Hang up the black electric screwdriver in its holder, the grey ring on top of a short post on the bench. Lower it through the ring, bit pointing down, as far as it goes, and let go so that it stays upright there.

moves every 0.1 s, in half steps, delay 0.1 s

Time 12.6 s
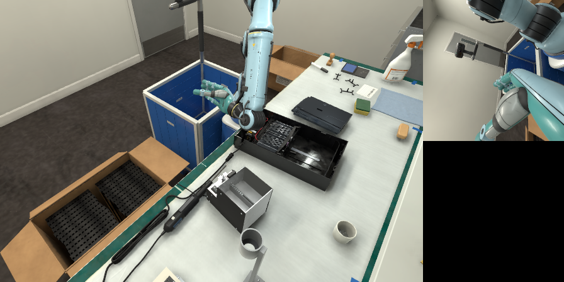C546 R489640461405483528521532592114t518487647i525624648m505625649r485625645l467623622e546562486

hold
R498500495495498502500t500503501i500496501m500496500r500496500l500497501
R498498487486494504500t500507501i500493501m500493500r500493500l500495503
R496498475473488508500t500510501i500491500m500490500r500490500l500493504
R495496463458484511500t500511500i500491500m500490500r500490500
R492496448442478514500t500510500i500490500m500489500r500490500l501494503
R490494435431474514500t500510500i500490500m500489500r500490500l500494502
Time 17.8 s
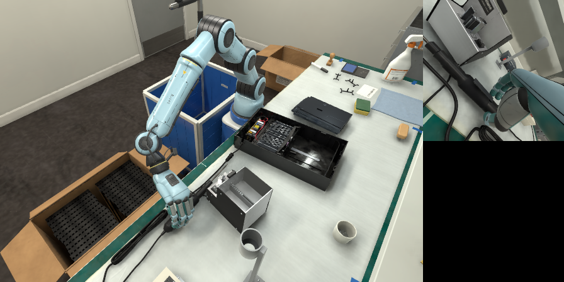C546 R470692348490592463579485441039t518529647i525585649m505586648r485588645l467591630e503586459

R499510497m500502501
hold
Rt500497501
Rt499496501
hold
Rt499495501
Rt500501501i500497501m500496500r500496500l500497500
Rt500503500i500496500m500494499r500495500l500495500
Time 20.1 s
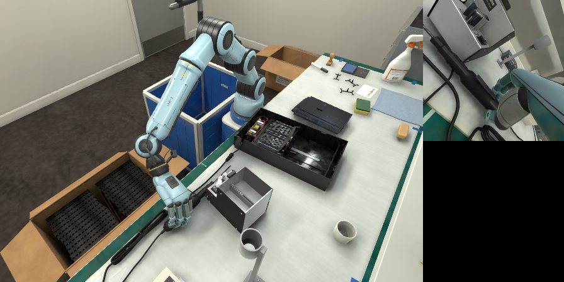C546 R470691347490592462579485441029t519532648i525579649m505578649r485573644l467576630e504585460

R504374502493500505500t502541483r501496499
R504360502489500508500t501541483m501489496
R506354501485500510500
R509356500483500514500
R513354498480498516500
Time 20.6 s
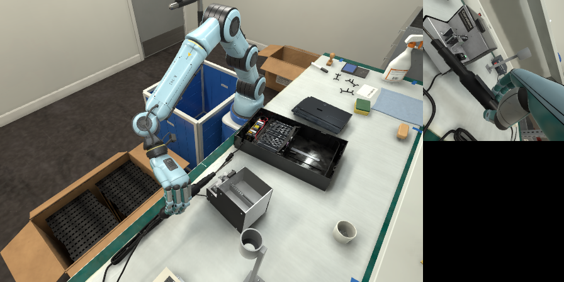C546 R470663347485588455580485442029t520532648i526578649m505578649r485573644l467576630e511575469

R514356496477498517500
R516358495476496519500
R520360493473496520500
R524360490472496521500t500541483
R527362485470496522500
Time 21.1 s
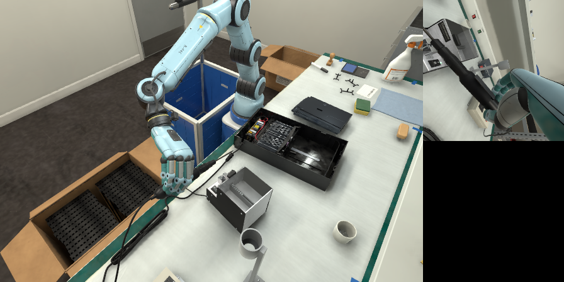C546 R473634345474576440584486447029t520532648i526578649m505578649r485573644l467576630e520567480

R530364482470494522500
R532366479467494523500
R539368476467494523500
R542372473464494524500
R547374469463494525500
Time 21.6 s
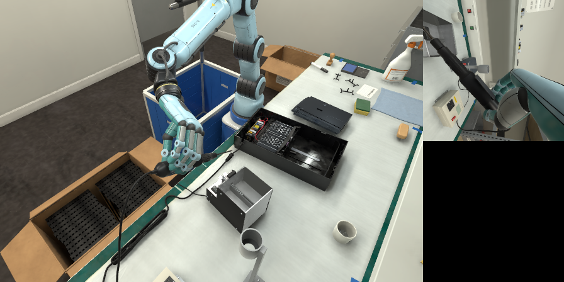C546 R479610340467558425587488452029t520532648i526578649m505578649r485573644l467576630e528563487

R549378465461494524500t499541483
R554382459461494524500
R558386457460494524500
R564390450459494525500
R566394447459494525500
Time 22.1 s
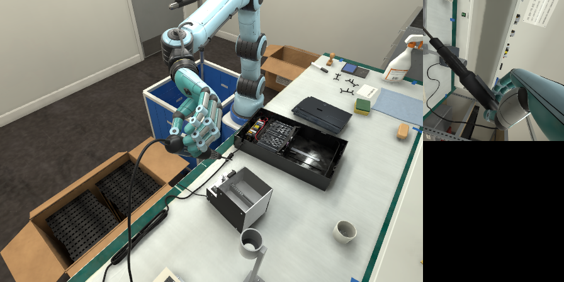C546 R489585331462529412591492459029t519532648i526578649m505578649r485573644l467576630e533561489

R570398443459496525500
R575404438459498525500
R579410436458498527500
R581418431458500527500
R586426426456498526500t498541483r501495498
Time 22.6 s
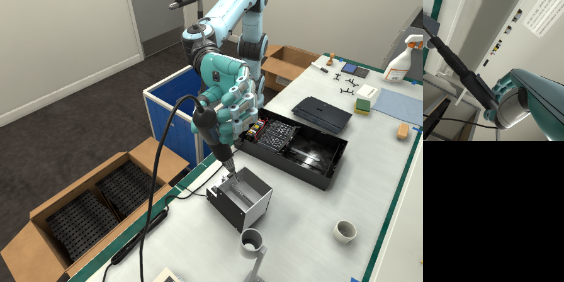C546 R504563319462496408593497462029t519532648i526578649m505578649r485573645l467576630e536562484

R583438427460500524500
R577454435463500521500
R561470447473500517500
R547484460480500512500
R531490473
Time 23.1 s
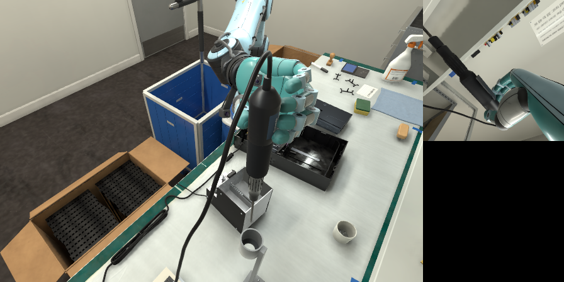C546 R520551305465467413592502462029t518532648i526578649m505579649r486574645l467576630e539567474

R517496486
hold
hold
hold
hold
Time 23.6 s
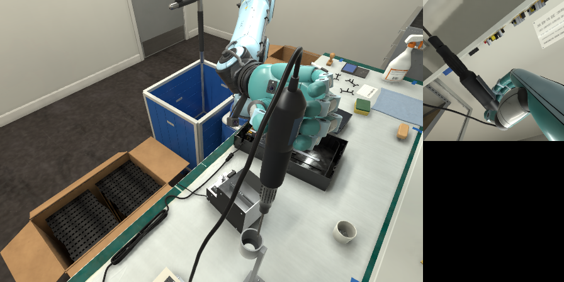C546 R522551303465464413593502462029t518532648i526578649m505579649r486574645l467576630e539567472

R500498500499498502500
hold
hold
hold
hold
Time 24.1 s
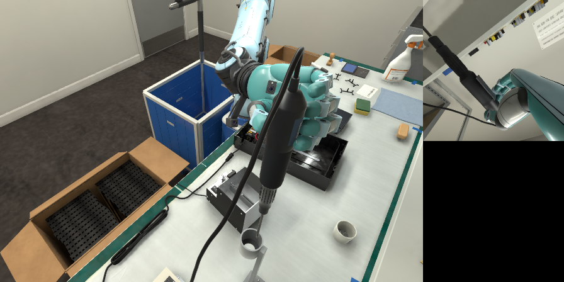C546 R522551303466464413593503463029t518532648i526578649m505579649r486574645l467576630e539568472

hold
hold
hold
hold
hold
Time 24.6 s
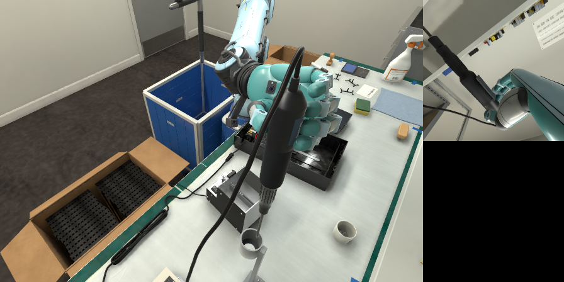C546 R522551303466464413593503463029t518532648i526578649m505579649r486574645l467576630e539568472

hold
hold
R499510502
R498524504502500501500
R498550504501502503500
R500568504501502503500
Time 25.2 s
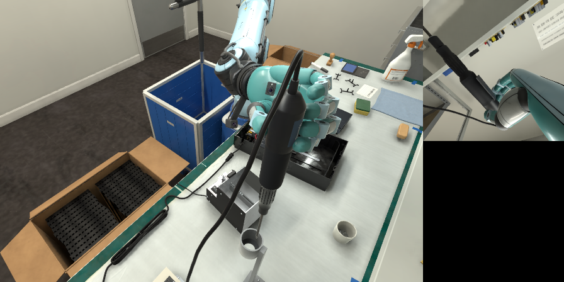C546 R522554303466464413593503463029t518532648i526578649m505579649r486574645l467576630e539568472

R501590503501500503500
R501608503
R499618502502500501500
R499620502
R500620500
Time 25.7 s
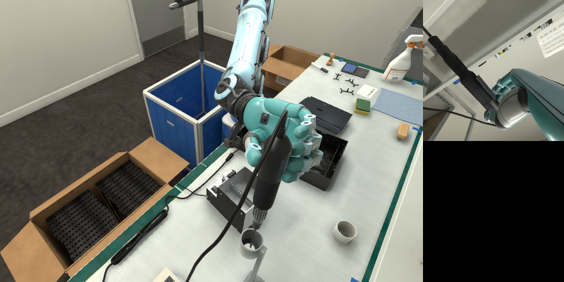C546 R522576304467464413593505463029t518532648i526578649m505579649r486574645l467576630e538569470

R501620498
R501614498
R500602500
R500582500
R500566500
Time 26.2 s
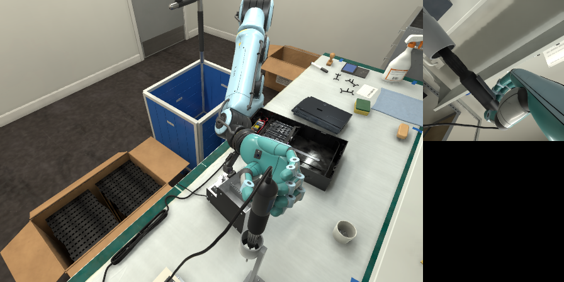C546 R522597304466464413593505463029t518532648i526578649m505579649r486574645l467576630e537573465

R500546500
R500534500
R500520500
hold
hold
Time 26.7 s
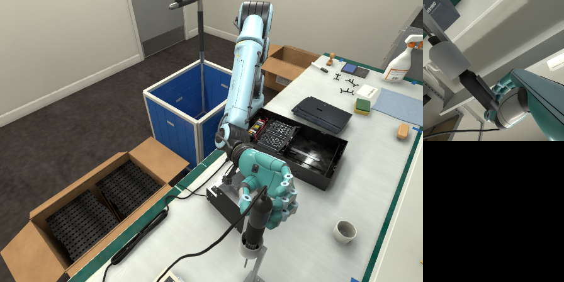C546 R522606304466464413593505462029t518532648i526578649m505579649r486574645l467576630e537575463

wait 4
R498498499
R496498498503500499500
R496500498504500497500
R496500498505500498500
R498506499504500497500
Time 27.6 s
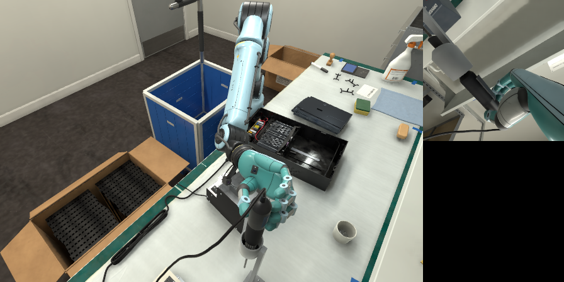C546 R522606303466466412593505462029t518532648i526578649m505579649r486574645l467576630e537575463

R498510499
R497510496
R495508493
hold
R497504496
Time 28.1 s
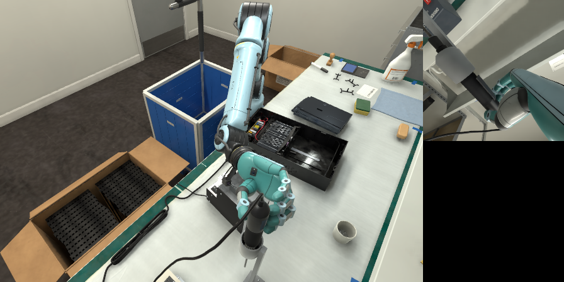C546 R521608302466468412593504462029t518532648i526578649m505579649r486574645l467576630e536576462

R500508500
R500512500
R497514496505500498500
R495510493509500496500
R495508493510496494500
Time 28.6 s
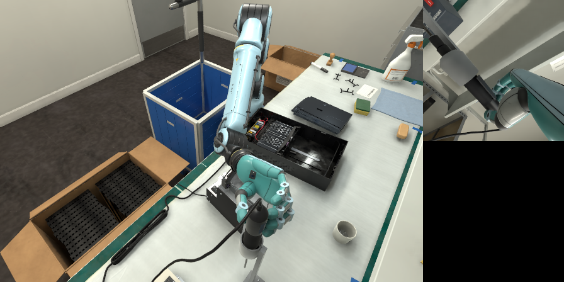C546 R521611302466469411593504463029t518532648i526578649m505579649r486574645l467576630e536577461

R496510495506490497500
R495508497504484497500
R495508497503478499500
R495506497503478499500
R494506499500476500500
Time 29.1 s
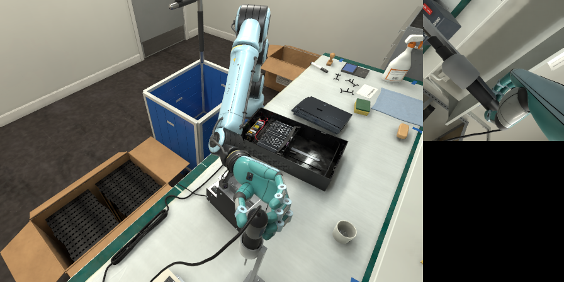C546 R521612301475473407596504473029t517532648i526578649m505579649r486575645l467576630e533578459

R496502498500478500500
R496502498500480500500
R497500496502494501500
R500500496502508501500
R502498496500520500500
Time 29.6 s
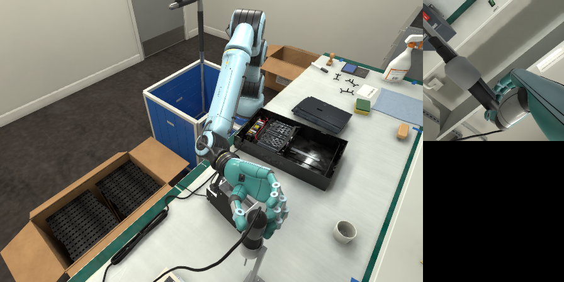C546 R520613302484473405598503482029t517532648i526578649m505579649r486574644l467576630e530579458

R502498496500524500500
R502498496500518500500
hold
R498498499
hold
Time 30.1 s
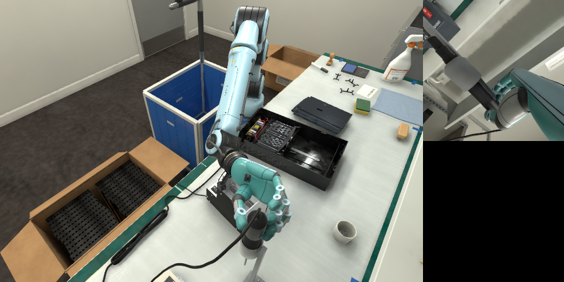C546 R521613301473473408596503471029t517532648i526578649m505579649r486575645l467576630e534578460

hold
hold
R498504504495500502500
R499514506489498503500
R500526509485498506500
R501534510485496506500t500540484i498476491
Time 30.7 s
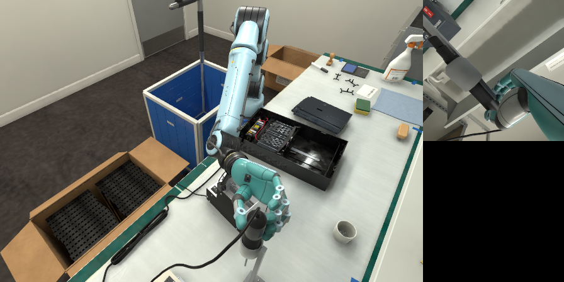C546 R521615302473470408596503471029t517532648i526578649m505579649r486575645l467576630e533579458

R501534507488496505500
R500534504
R499526502496498503500
R499520502
R500512500499500502500
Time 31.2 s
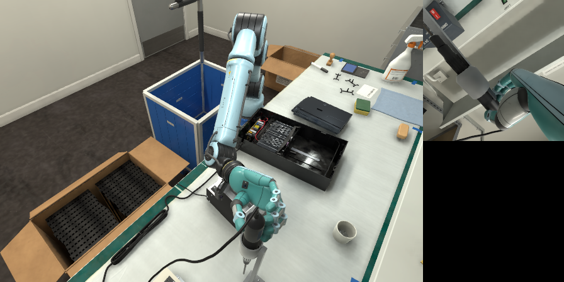C546 R521621303476464410596504473029t517532648i524578649m505579649r486574645l467576630e531582455

hold
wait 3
R499502502t500531489i499482494m501491497r500495498
Rt499511497i500494498m500497499r500498500
Rt500499500i501500500m500501500r500501500
Ri501500500l500501500
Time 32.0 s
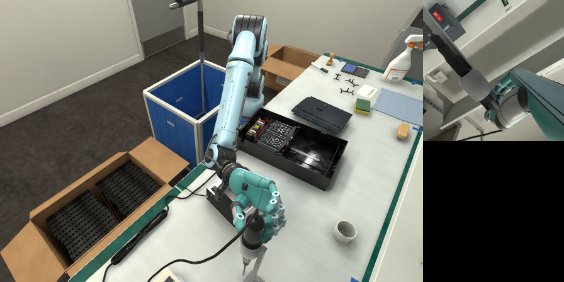C546 R521622303476463410596504473030t517531648i524579649m505580649r485574645l467576630e531583455

Ri500501500r500501500l500502500
Rt500500499m500501500r500502500
Rt500498500i499502500m500503500r500503500l500504500
Rt500493500i500506500m500507500r500509500l500508500
Rt500492500i500510499m500509499r500512500l500513500
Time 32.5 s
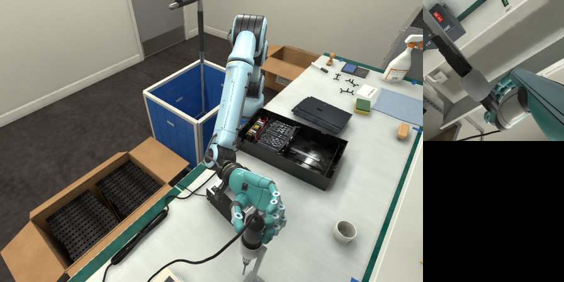C546 R521622303476463410596504473039t517527648i524583649m505584650r485579645l467581630e531583455

Rt501491500i501510499m500510499r500513500l500514500
Rt501491500i501510500m500510500r500512500l501513500
Rt501490500i500510500m500510500r500512500
Rt500490500i500510500m500509500r500511500l501510500
Ri500505500l500507500
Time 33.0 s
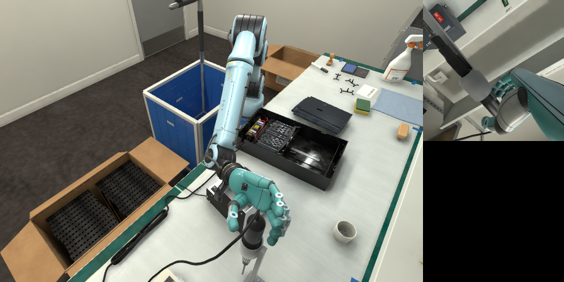C546 R521622303476463410596504473067t518514648i525598649m505599649r485598645l467599630e531583455

Rm500502500
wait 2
R502498501
R502496501
R502490505
R503480511
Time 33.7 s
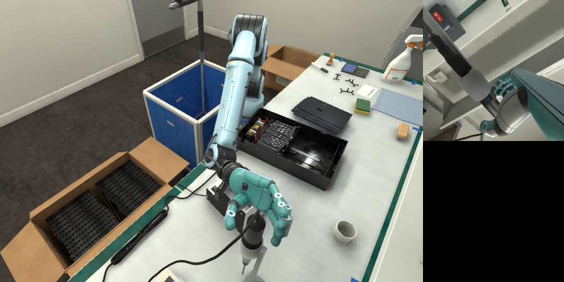C546 R521621304476463410596504473075t518509648i525602649m505602649r485603645l467605630e532582455

R506462526
R511444542
R517432569
R523430588
R527440601
